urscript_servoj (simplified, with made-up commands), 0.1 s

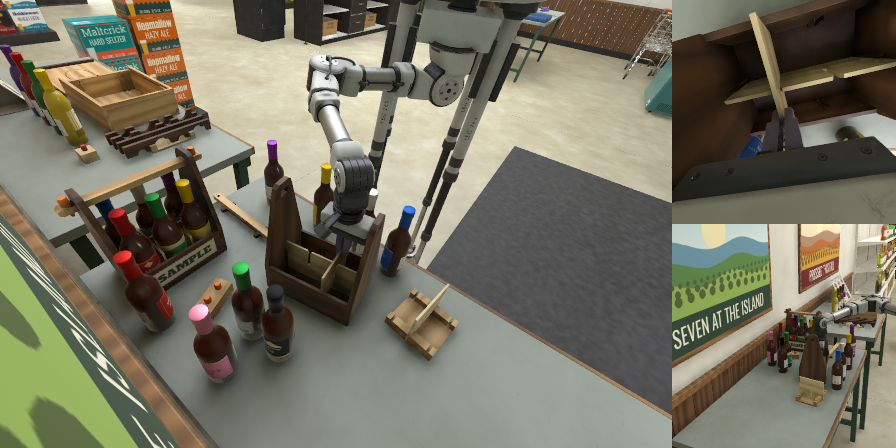R joints 62 95 -99 95 -86 81 43, 756 -144 116, -1 0 -100, -20 -98 0, 4. Torso joints 673. Base. Camera 1233 -78 667, -71 -13 -69, -26 96 9
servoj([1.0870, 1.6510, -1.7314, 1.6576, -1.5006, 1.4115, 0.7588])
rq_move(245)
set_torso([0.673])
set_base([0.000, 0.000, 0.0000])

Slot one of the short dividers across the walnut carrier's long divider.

servoj([1.0834, 1.6209, -1.7491, 1.6506, -1.5337, 1.3951, 0.7611])
rq_move(255)
set_torso([0.671])
set_base([0.000, 0.000, -0.0001])
